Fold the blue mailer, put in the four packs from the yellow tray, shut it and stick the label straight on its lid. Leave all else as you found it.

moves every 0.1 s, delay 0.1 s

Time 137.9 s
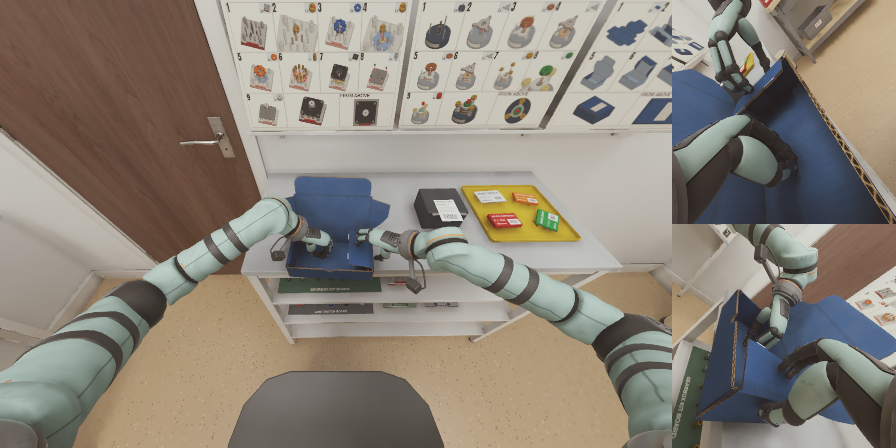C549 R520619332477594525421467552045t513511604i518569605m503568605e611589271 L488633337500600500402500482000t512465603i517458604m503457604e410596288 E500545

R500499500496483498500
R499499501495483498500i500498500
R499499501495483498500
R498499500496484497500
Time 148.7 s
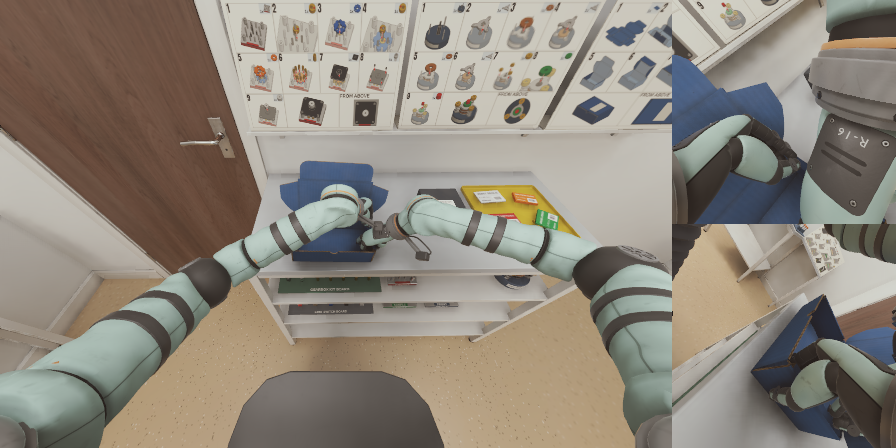C549 R523630341500597524400500501005t511532604i518548606m502549604e603575290 L521618355523597503469510406000t516465604i518454605m503453605e439593298 E500545

Rt500499500i500502500m501502500 Lt491508502
Rt500499500i500502500m500502500 Lt490509502
Rt500499500i500503500m500503500
Rt501493500i500507500m500507500 L499510501t491510501
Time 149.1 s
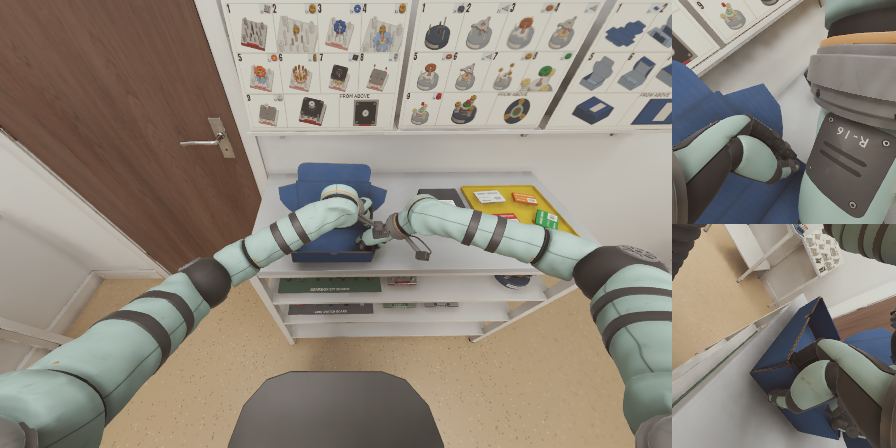C549 R523630341500597524400500501010t511529604i518551606m503551605e603574290 L521618355523597503469510406000t514465604i518454605m503453605e439593298 E500545

Rm500505501
Ri499504500m501503501 Lt493510501
Rt501497500 Lt493510502
Rt501499500
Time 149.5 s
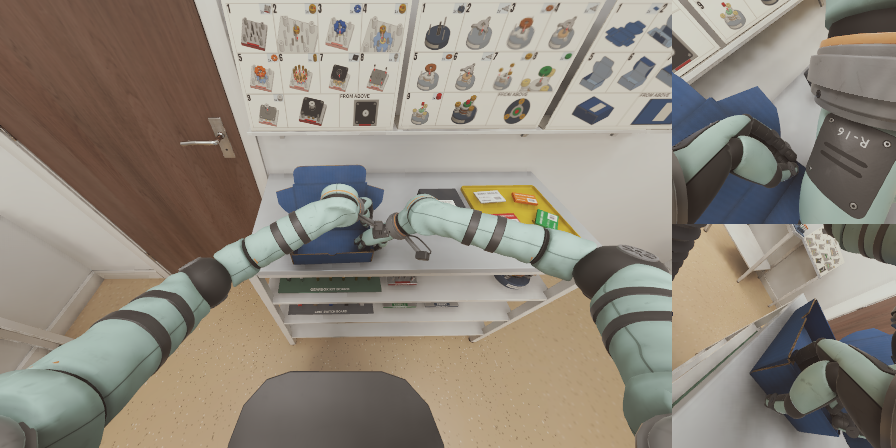C549 R523630341500597524400500501022t512523605i518557606m503557605e603574290 L521618355523597503469510406001t512467603i518454605m503453605e439593298 E500545

L499512501t494510502
L499514501t494510502
L499515501t495511502
L499516501
hold
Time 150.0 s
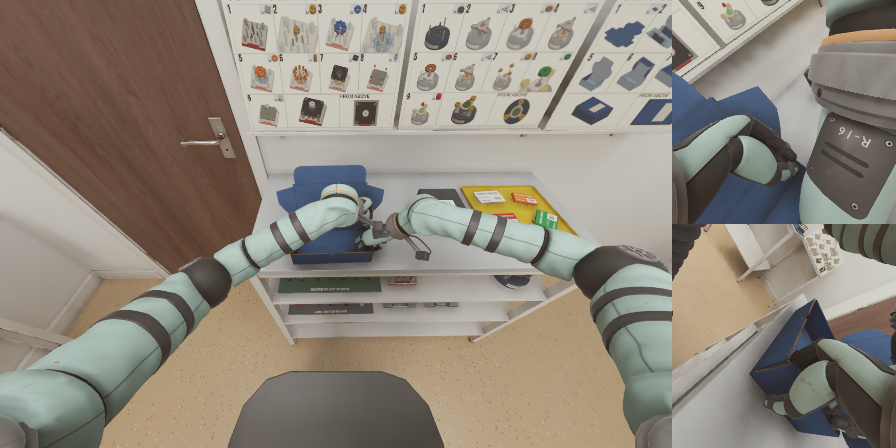C549 R523630341500597524400500501022t512522604i517557606m504557606e603574291 L521618355523597503469511406000t512466604i518454605m503453605e439593299 E500545

Lt494513503
hold
Lt493514503
Lt492515503
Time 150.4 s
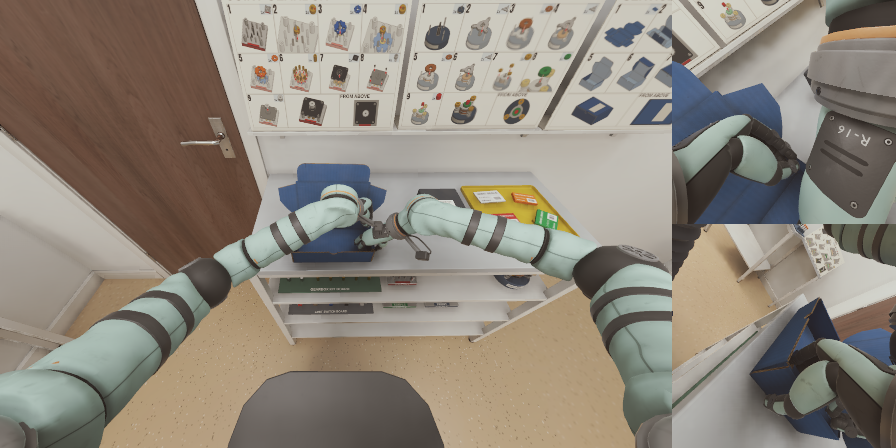C549 R523630341500597524400500501022t512522604i517557606m504557606e603575291 L521618355524597503469511406000t515465603i518454605m503453605e439593298 E500545

Lt491516503i500500501
Lt490516503
Lt490517502
R500500503 Lt489517502
R501501504
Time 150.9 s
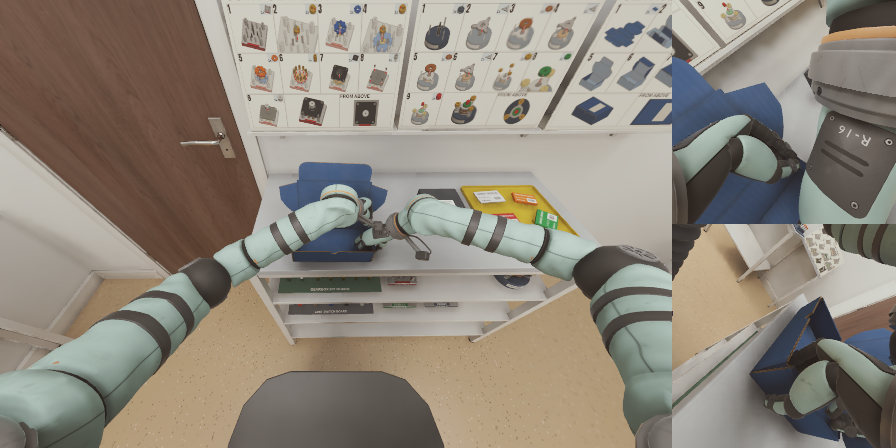C549 R523630341500597524400500501022t512522604i517557606m504557606e603574291 L521618355524597503469511406000t515465604i518453606m503453605e439593298 E500545

Lt489517502
Lt488517502i500499499
hold
Lt489517503
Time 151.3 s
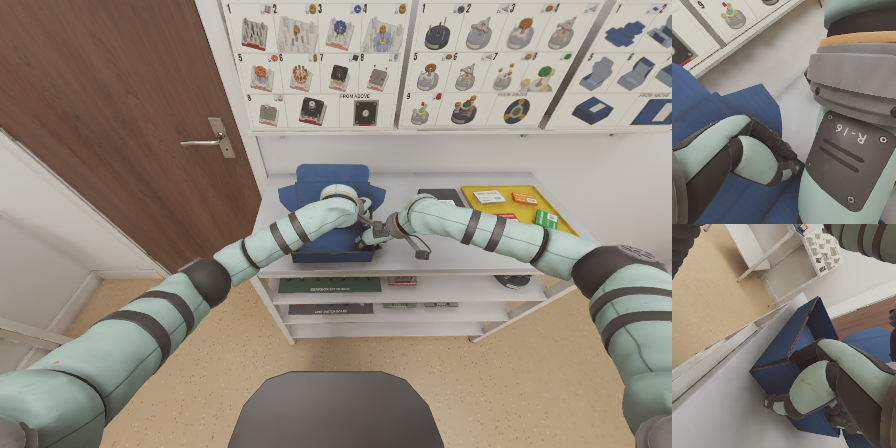C549 R523630342500597524400500501022t512522604i517557606m504557606e603575291 L521618355524597503469511406000t514466603i518454605m503453605e439593298 E500545

hold
Li500500501
R500499502 L499515501t491517502
R500496501 L499512501t492517502
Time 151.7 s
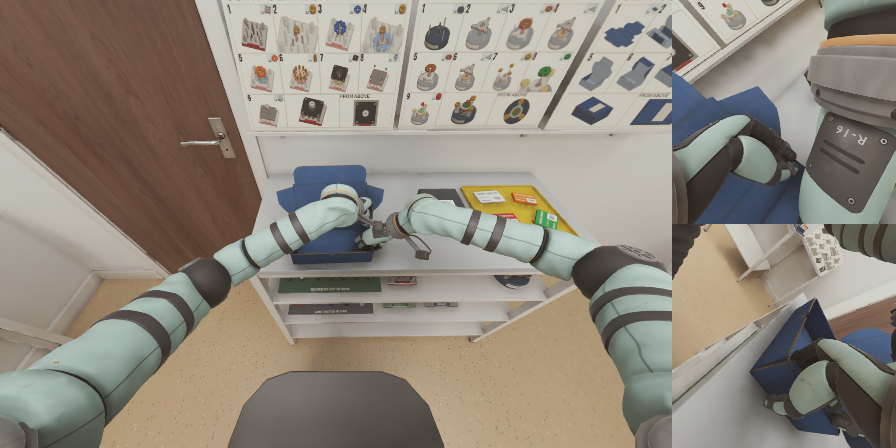C549 R523630342500597524400500501022t512522604i517557606m504557606e603575291 L521618355524597503469511406001t512466604i518453605m503453605e439593298 E500545

R500493500 L499508501
R500491499 L499503501
R499489497 L498496499t493515502
R499487495 L494487498
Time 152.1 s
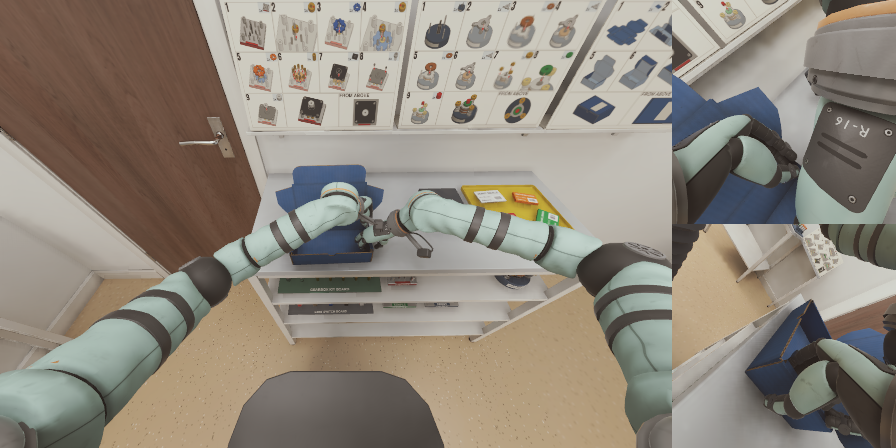C549 R523627340500597524400500501022t512522604i517557606m504557606e603573290 L521617355523597502469510406006t509472605i518453606m503454605e438593297 E500545

R499487495 L488478496501502501500t502497500
R499487495 L481479493502507503500t506489499
R499488495 L477484491503512505500t507488498
R499489496 L475489490502515506500
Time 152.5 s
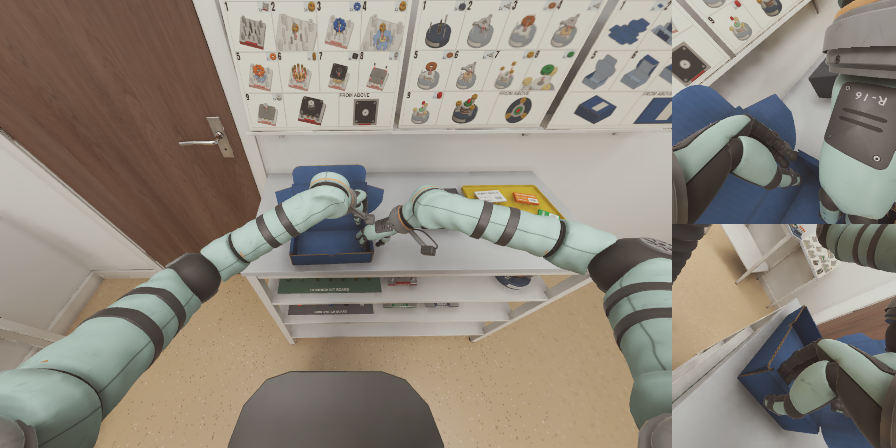C549 R523621339500597524400500501022t512522604i517557606m504557606e605570289 L515610353520598503462511408008t509474606i518453606m503453605e434591298 E500545

R500489496 L475493491502515506500t502496499
R500488496 L476494491503515506500t501498500
R500487497 L476493490503516506500
R502484497498500501500 L475493490502516507500
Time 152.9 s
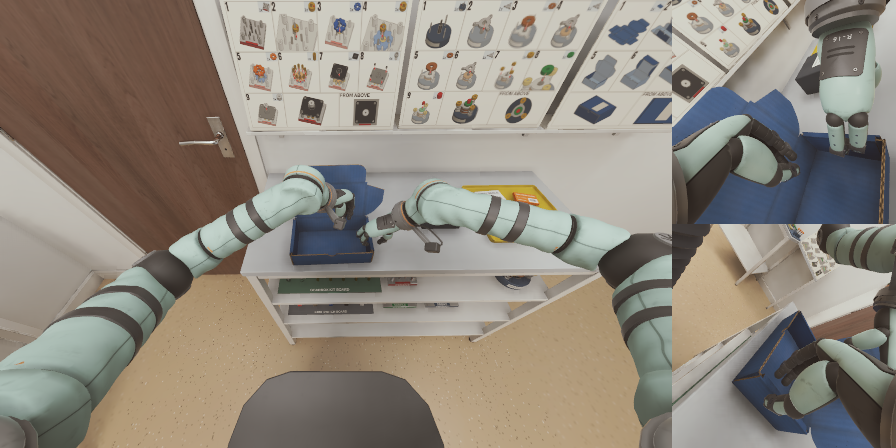C549 R523617337500597524400500501022t512522604i517557606m504557606e607567289 L504607349511599505441511420002t512468604i518453606m503453605e422588298 E500545

R505482497496501501500 L475493490502516507500
R507481498495501500500 L476493490502516506500
R508482498495501500500 L477494491502514506500
R506485498495501500500 L481495493502512505500
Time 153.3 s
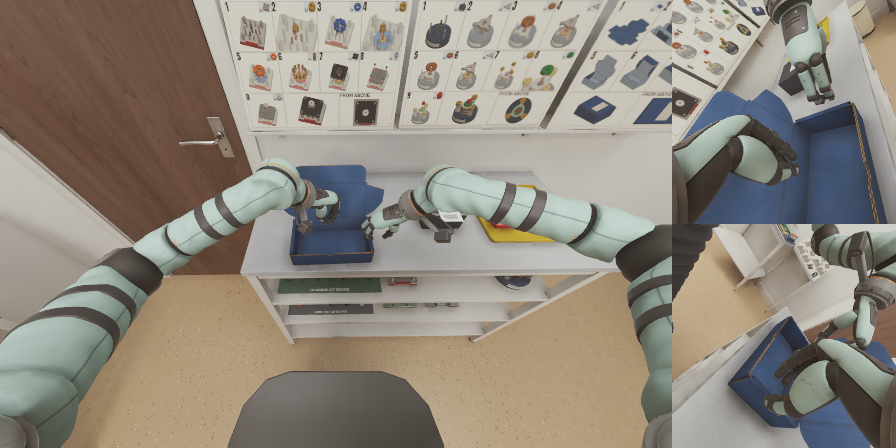C549 R526609336500598519400499503022t512522604i517557606m504557606e609562289 L493604345503600507423507437002t513468604i518453606m503453605e411584297 E500545

R504488499496500500500 L487496495501509503500
L493497497500504502500
R500498499 L498498498500501501500
hold
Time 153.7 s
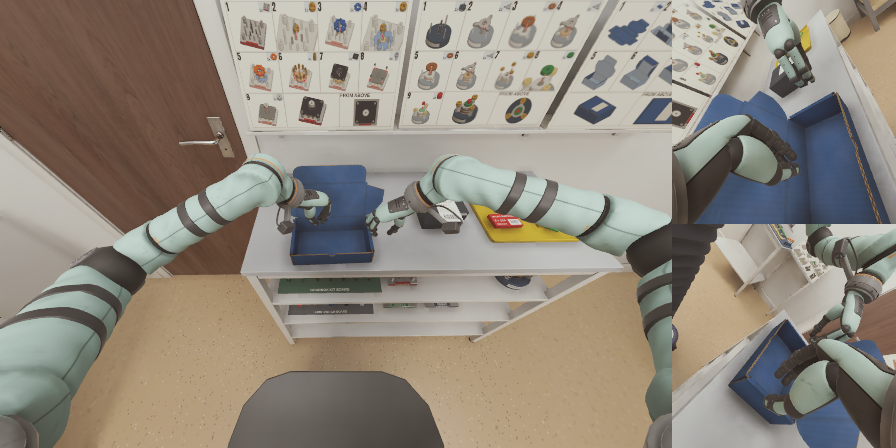C549 R527606336500599514400499503022t512522604i517557606m504557606e609559289 L488603343499600509416504446002t513468604i518453606m503453605e406581295 E500545

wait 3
R500498498
R500498497
R499499497
hold
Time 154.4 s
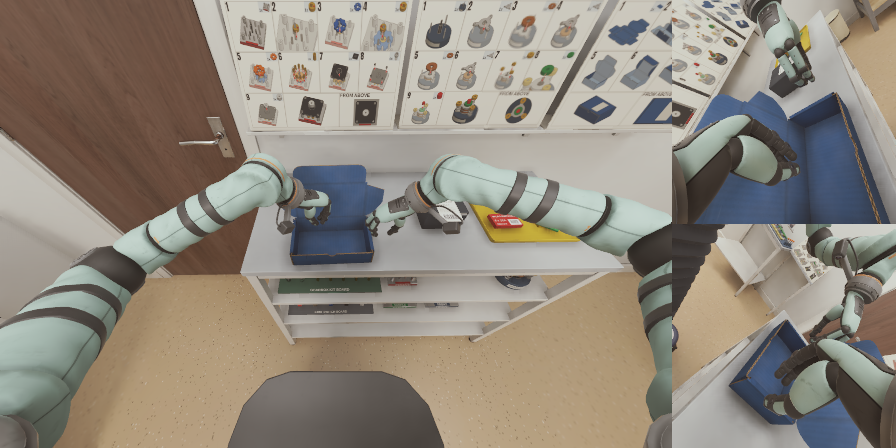C549 R527605336500599514400499503022t512522604i517557606m504557606e610559289 L488603343499600509416504446002t513468604i518453606m503453605e406581295 E500545

hold
R505497501499501500500t500498500i500501500m500502500 L488498494499503500500
R509496503498502500500t500493500i500507500m500507500 L476497489497506500500
R510496503498502500500t500487500i500512500m500513500 L466496484496508500500
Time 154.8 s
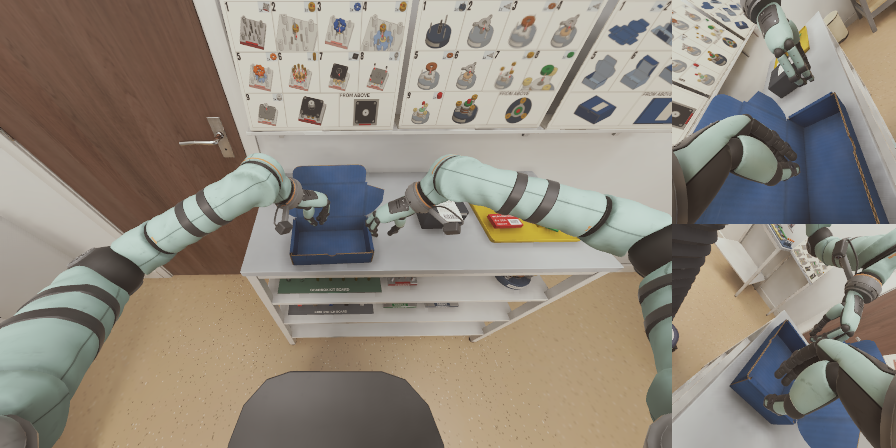C549 R528605336500599513400499504023t512522604i517557606m504557606e610558288 L486603342499600508415504447002t513468604i518453606m503453605e404581294 E500545

R510497503498502500500t500483500i500516500m500515500 L459496481496510500500
R510497503498502500500t500482500i500518500m500517500 L455496482496510500500
R511497503498501500500t500484500i500514500m500516500 L454496484496508501500
R512497503498501500500t500489499i500511499 L453497487497507501500
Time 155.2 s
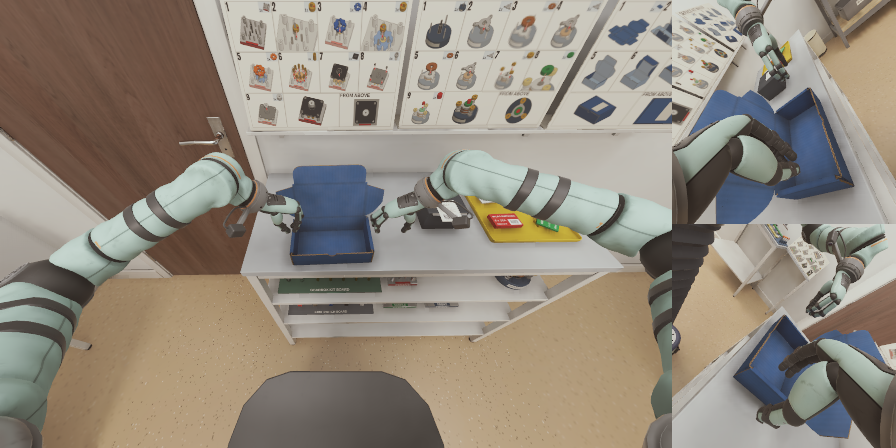C549 R533604338500599510400499507056t512505605i518574606m504573606e612557287 L469602335501600503409502459002t513468604i518453606m503453605e390577285 E500545

R512497503498502500500 L453499489498506500500e475494472
R511496503498502500500t500498500 L452499490499505500500e478494471
R510496503498502500500 L452499491499505501500e480491473
R511496503497502500500 L452499492499505501500
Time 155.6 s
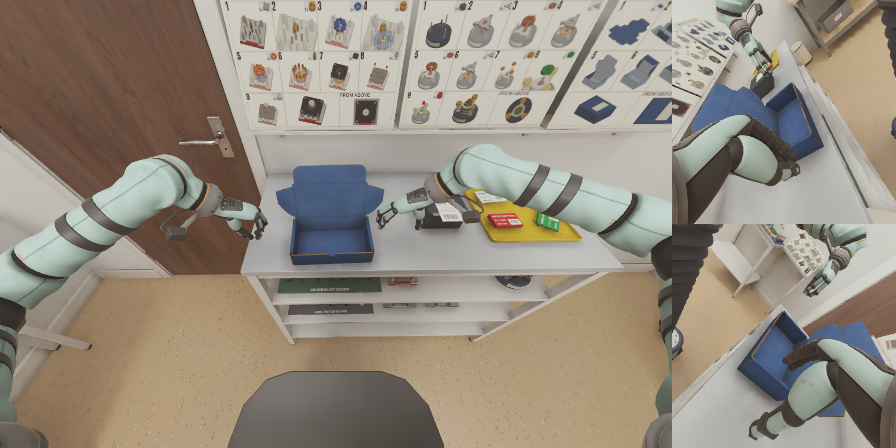C549 R538603339500600507400499509077t512494604i518585605m503584606e613556285 L448601330501600501405501468002t513468604i518453606m503453605e377573272 E500545

R511497503 L452500492500505501500
R511497504498501499500 L452499491500504501500
R511497503498502500500 L453499491499504500500
R512496503498502500500 L460499493499504500500
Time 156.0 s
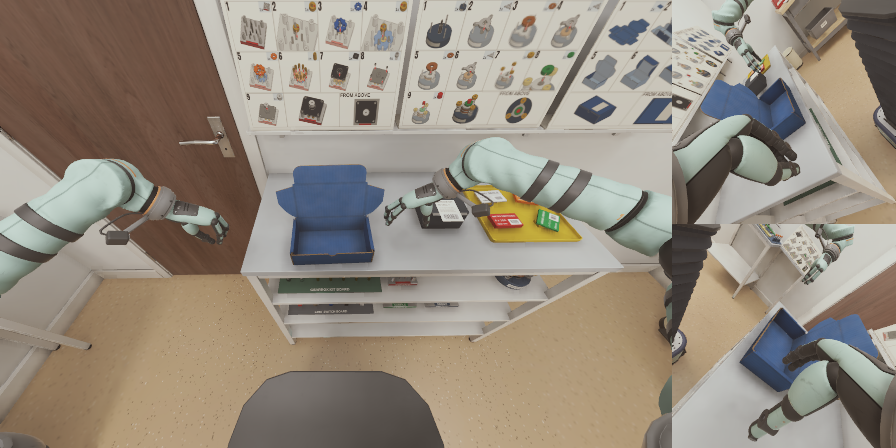C549 R543602341500600503401500511078t512494605i518585605m503584606e614555285 L427601327500600501403500475002t513468604i518453606m503453605e370568260 E500545

R511497503498502500500 L470499494500503501500
R507498502 L484499496
L495499498
hold
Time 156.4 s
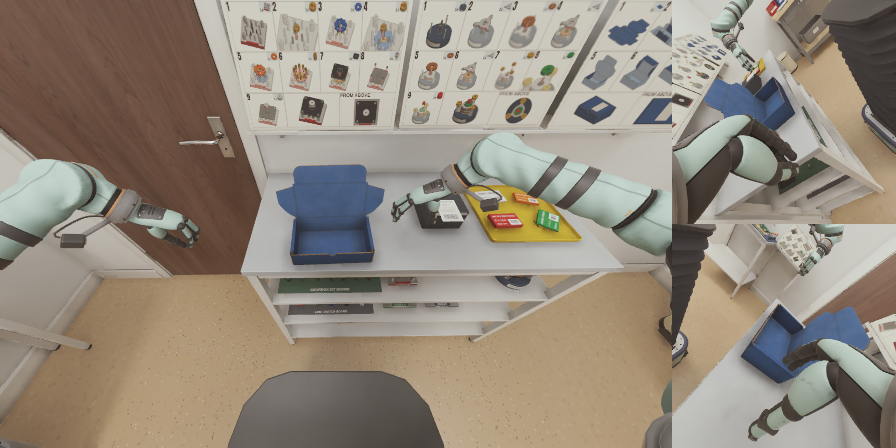C549 R547601343500600500401500514078t512494605i518585605m503584606e615555284 L414602325501600500402501479002t513468604i518453606m503453605e367565255 E500545

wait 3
L501498499
hold
hold
R501498499
B500492504
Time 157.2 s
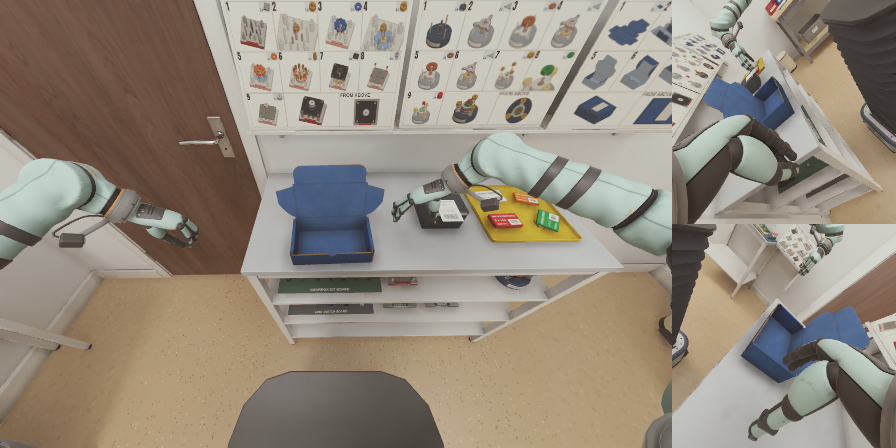C549 R547601343500600500401500514078t512494605i518585605m503584606e615555284 L414601325500600500402500479002t513468604i518453606m503453605e367565255 E500545

B501479512
B502466520
B502455525
L507496499 B502447529
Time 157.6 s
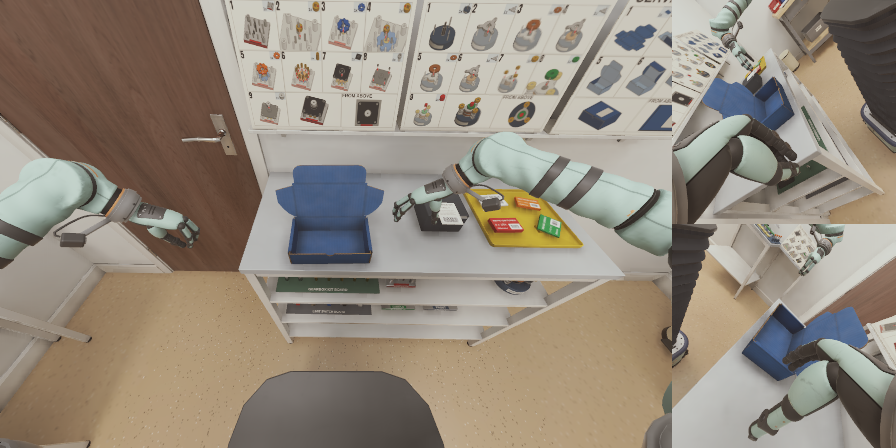C549 R549601343501600501401500514078t512494605i518585605m503584606e618555284 L415602325501600500402501479002t513468604i518453606m503453605e370565255 E500545

B503443532
B503443532
B503448530
B502456525
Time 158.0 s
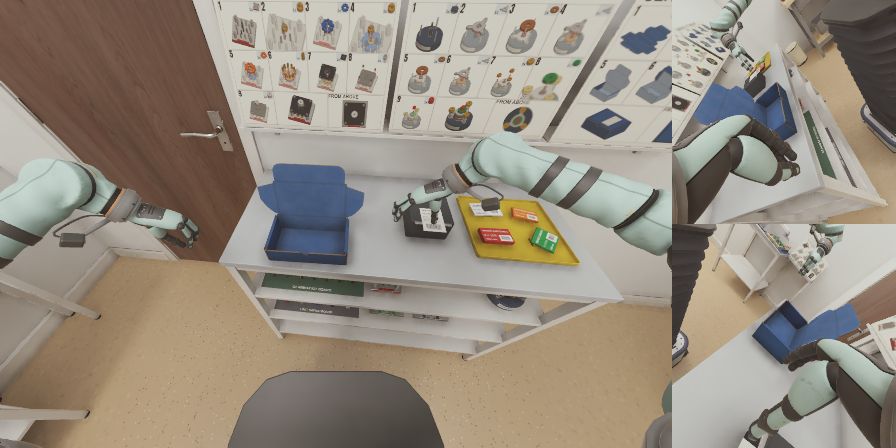C549 R547601343499600500401499514078t512494605i518585605m503584606e614555284 L414601325500600500402500479002t513468604i518453606m503453605e366565255 E500545

B501467519
R496498498500500499500 B501480511
hold
hold
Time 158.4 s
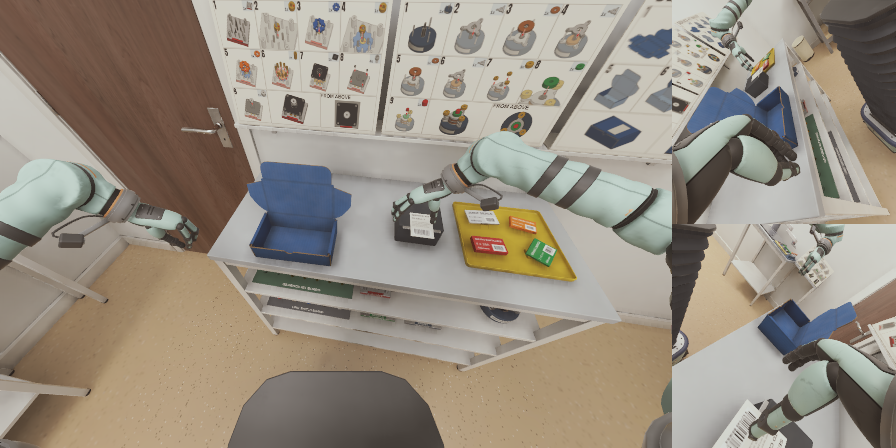C549 R546602343500600500401500514078t512494605i518585605m503584606e612554284 L413601325499600500402499479002t513468604i518453606m503453605e365565254 E500545

hold
hold
hold
hold
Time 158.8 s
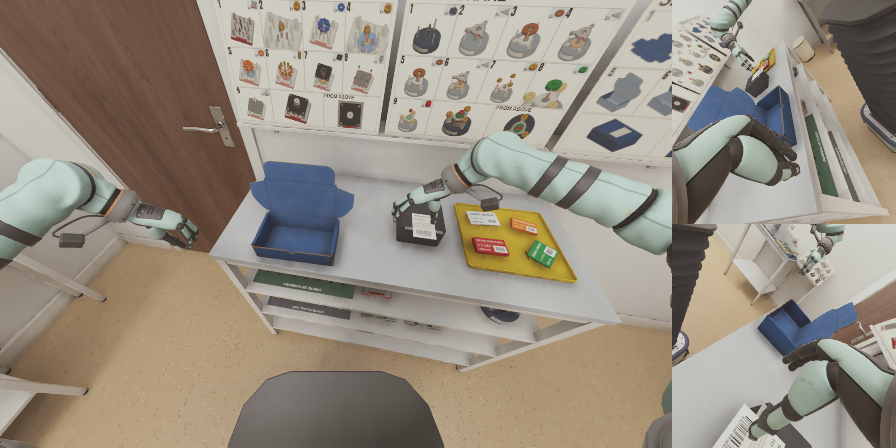C549 R548601343501600500401501514078t512494605i518585605m503584606e616555284 L414602325500600500402500479002t513468604i518453606m503453605e368565255 E500545

hold
hold
hold
R513499498500503500500
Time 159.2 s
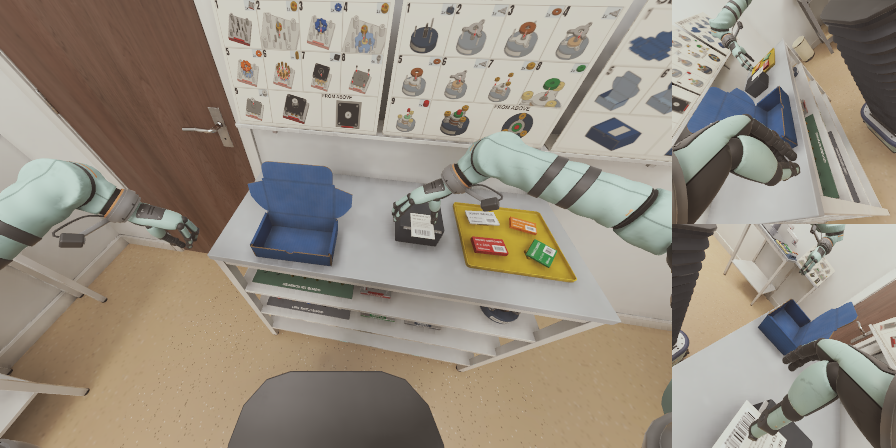C549 R547601343500600500401500514078t512494605i518585605m503584606e615555284 L414601325500600500402500479002t513468604i518453606m503453605e367565255 E500545

R529500498500506500500
R541500497500508500500
R549500496500509500500
R553501496500510500500
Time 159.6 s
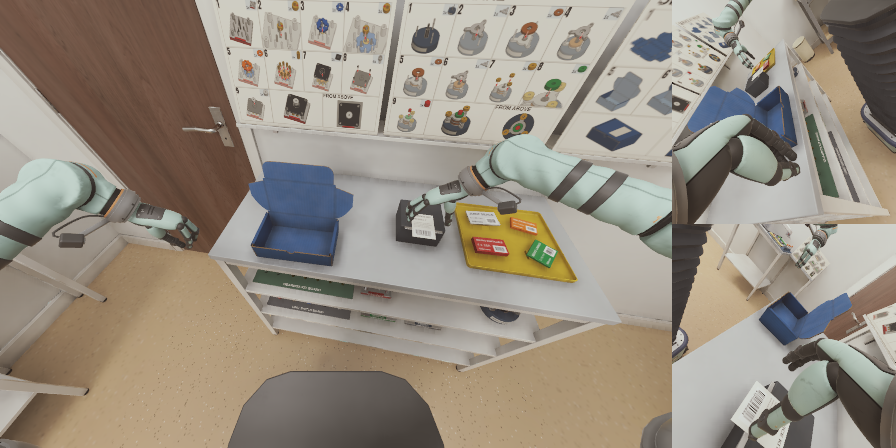C549 R559602342500600500402500522078t512494605i518585605m503584606e620553277 L414601325500600500402500479002t513468604i518453606m503453605e367565254 E500545

R552500497500510500500
R551500497500510500500
R551501497500511500500
R552501497500511500500
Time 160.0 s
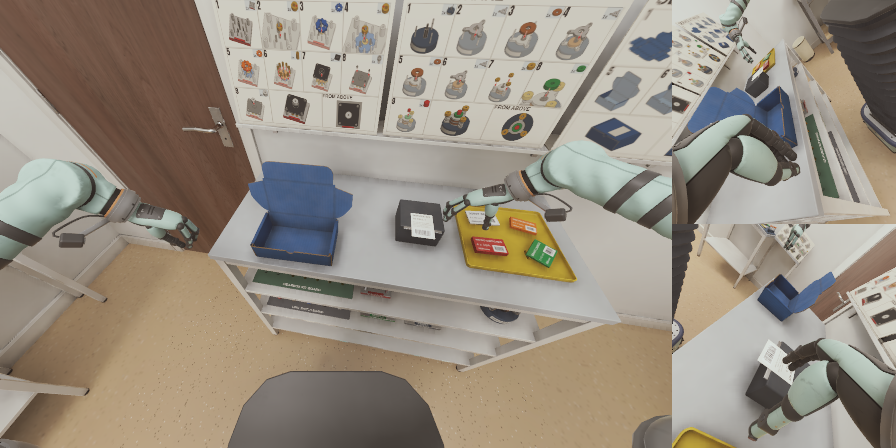C549 R582603341500600500407500537078t512494605i518585605m503584606e626550266 L414601325500600500402500479002t513468604i518453606m503453605e367565255 E500545

R552500496500510499500e506492485
R551500496500510499500e504492490
R551500497500510500500
R552500497500510500500
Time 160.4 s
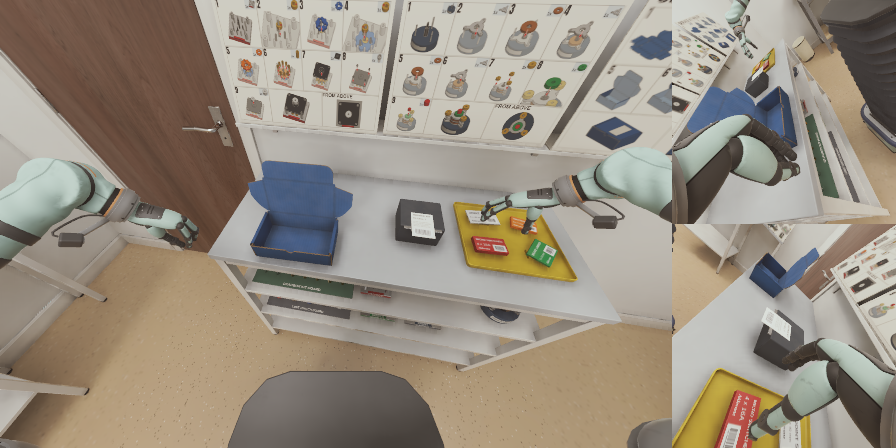C549 R605603340500600500414500551078t512494605i518585605m503584606e629546258 L414601325500600500402500479002t513468604i518453606m503453605e367565255 E500545

R551501497500511499500
R551501497500511499500
R550503497500510499500
R544513497500509499500e498523507
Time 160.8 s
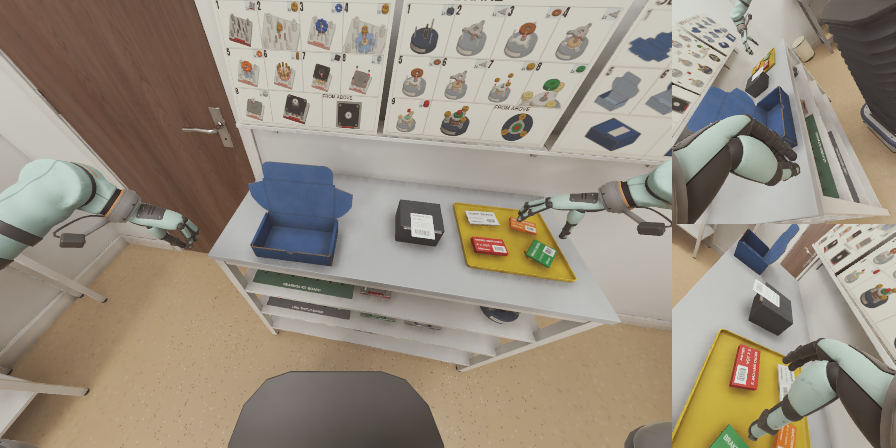C549 R628604339499600500424499565078t512494605i518585605m503584606e630548257 L414601325500600500402500479002t513468604i518453606m503453605e367565255 E500545

R535524498500507499500e495533509
R521530498500504499500e494532509
R507529499500502499500e494524506
R500517499
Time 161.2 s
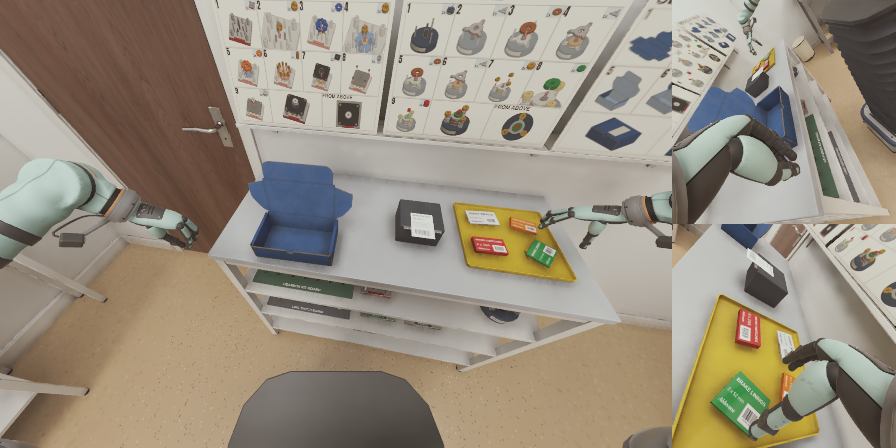C549 R644614337499600500431499572078t512494605i518585605m503584606e628559260 L414601325500600500402500479002t513468604i518453606m503453605e367565255 E500545

hold
R498499499
hold
hold
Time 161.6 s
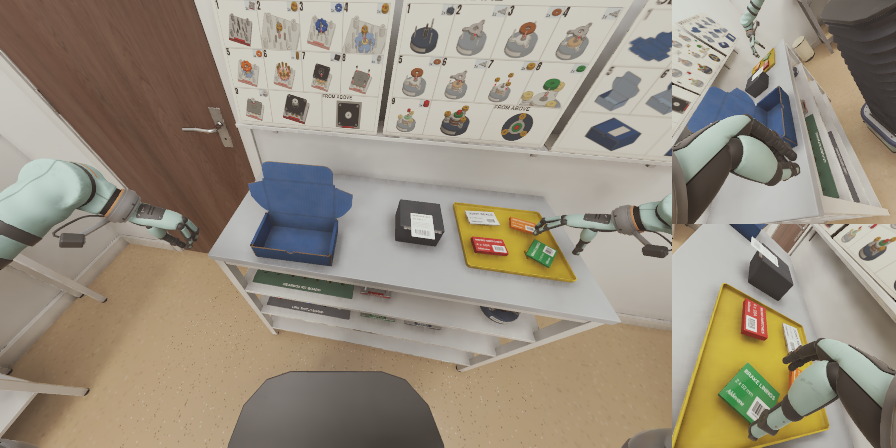C549 R644618338500600500431500573078t512494605i518585605m503584606e628562260 L414601325500600500402500479002t513468604i518453606m503453605e367565255 E500545

hold
hold
R499498499
hold
R499498499
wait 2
R500505500
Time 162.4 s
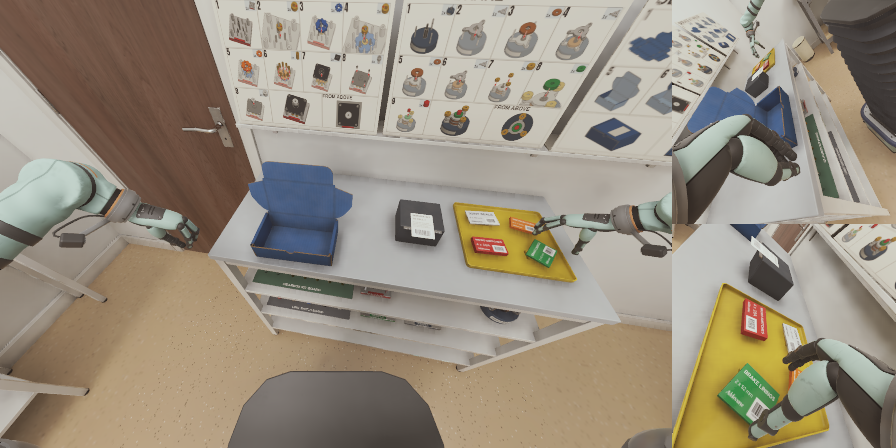C549 R644618338500600500431500573078t512494605i518585605m503584606e627562260 L414601325500600500402500479002t513468604i518453606m503453605e367565255 E500545

R500512501
R500516501
R500518501
R500515500
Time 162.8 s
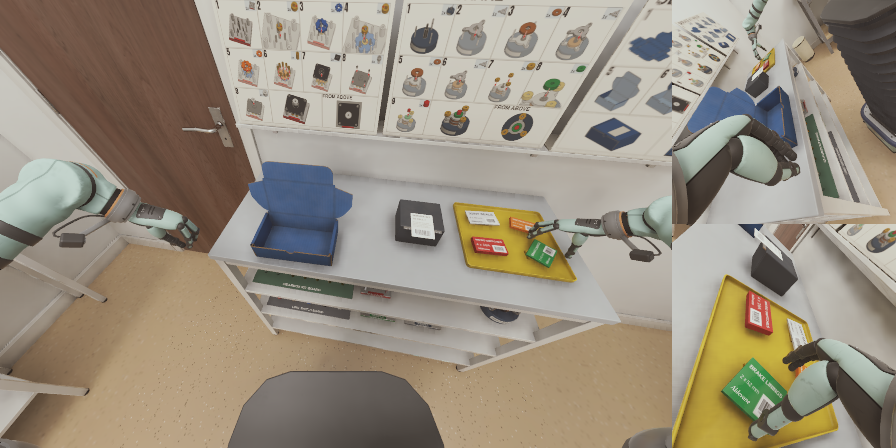C549 R644625338500600500431500573078t512494605i518585605m503584606e626565263 L414601325500600500402500479002t513468604i518453606m503453605e367565255 E500545

R500511499
R500508499
R499506499
hold
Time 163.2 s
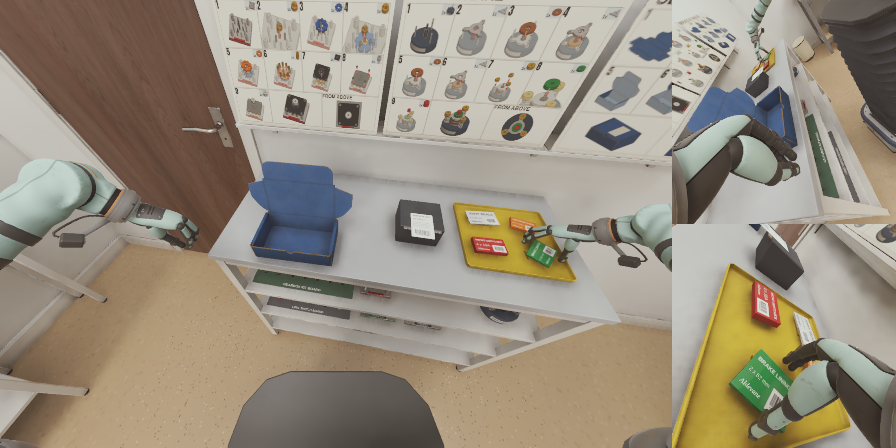C549 R644630339500600500431500573078t512494605i518585605m503584606e624569265 L414601325500600500402500479002t513468604i518453606m503453605e367565255 E500545

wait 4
R500498498
hold
hold
Rt501502500i500496500m500498500
Rt501507500i500491501m500493500
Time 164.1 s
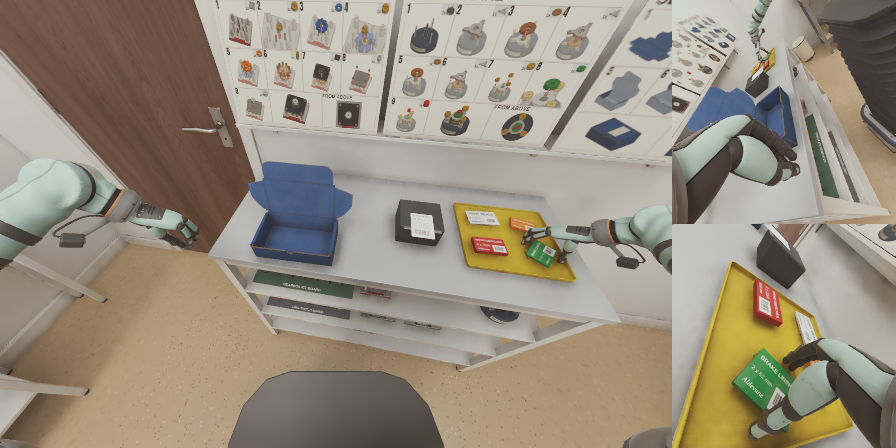C549 R644631338500600500431500573077t512494605i518585605m503584606e624570265 L414601325500600500402500479002t513468604i518453606m503453605e367565255 E500545

Rt500511500i500488500m500489500
Rt500510500i500488500m500489500
Ri500496500m500494500
Ri500499500m500499499
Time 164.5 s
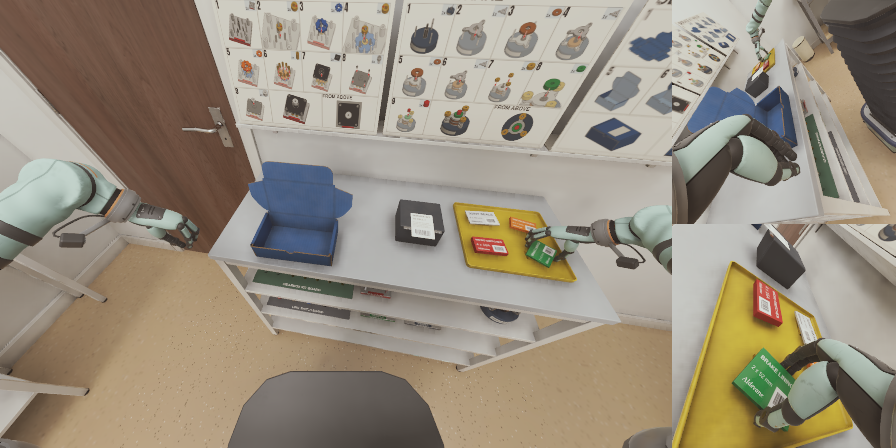C549 R644631338500600500431500573056t513504605i518572605m504573606e624570265 L414601325500600500402500479002t513468604i518453606m503453605e367565255 E500545

Rt500508500i500496500m500499499
Rt500513500i500492500m500497500
Rm500497500
Rt501513499i500491499m500494499
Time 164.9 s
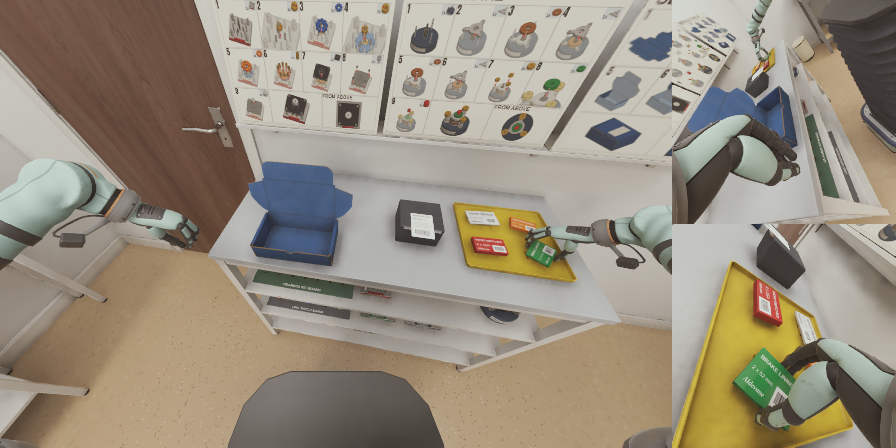C549 R644631338500600500431500573054t512506605i518572606m504573605e624570265 L414601325500600500402500479002t513468604i518453606m503453605e367565255 E500545

Rm500494499
hold
hold
R499493499
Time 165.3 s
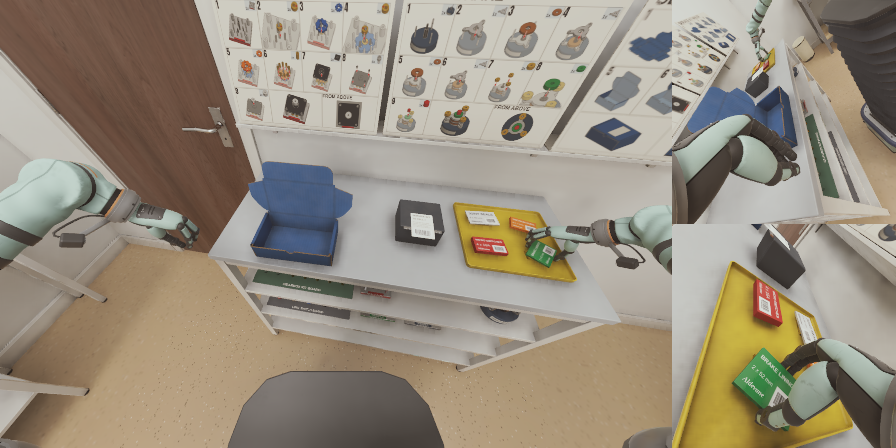C549 R644631338500600500431500573054t513506605i518572605m504572605e624570265 L414601325500600500402500479002t513468604i518453606m503453605e367565255 E500545

R499485499
R500472499
R499461499
R495454498
